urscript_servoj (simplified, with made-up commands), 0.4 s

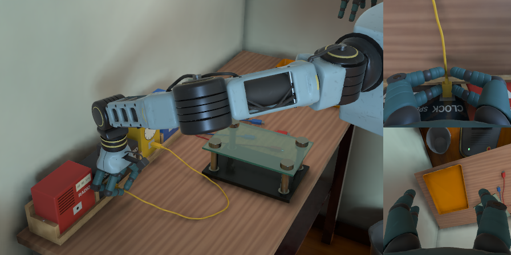R joints 122 89 -99 117 -79 110 120, 362 -393 1078, 0 0 -100, 0 100 0, 112, tips 19 -66 131, 19 66 131, -19 66 131, -19 -66 131. L joints 91 72 -117 80 -86 65 110, 454 483 815, -1 1 -100, -22 98 1, 7, tips 19 12 109, 19 -12 109, -19 -14 111, -19 14 110. Torso joints 686. Base. Camera -352 1058 1599, 60 -61 -52, -71 -70 1
right: servoj([2.1349, 1.5477, -1.7316, 2.0348, -1.3712, 1.9231, 2.0937])
right: rq_move(0)
right: set_thumb([0.019, -0.066, 0.131])
right: set_index([0.019, 0.066, 0.131])
right: set_middle([-0.019, 0.066, 0.131])
right: set_ring([-0.019, -0.066, 0.131])
left: servoj([1.5876, 1.2564, -2.0387, 1.4045, -1.4935, 1.1369, 1.9249])
left: rq_move(238)
left: set_thumb([0.019, 0.012, 0.109])
left: set_index([0.019, -0.012, 0.109])
left: set_middle([-0.019, -0.014, 0.111])
left: set_ring([-0.019, 0.014, 0.110])
set_torso([0.686])
set_base([0.000, 0.000, 0.0000])

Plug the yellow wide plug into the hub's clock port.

right: servoj([2.1332, 1.5423, -1.7331, 2.0307, -1.3714, 1.9211, 2.0944])
left: servoj([1.5821, 1.2366, -2.0350, 1.3721, -1.4788, 1.1393, 1.9107])
left: rq_move(237)
left: set_middle([-0.019, -0.004, 0.103])
left: set_ring([-0.019, 0.006, 0.105])
set_base([0.000, 0.000, -0.0004])
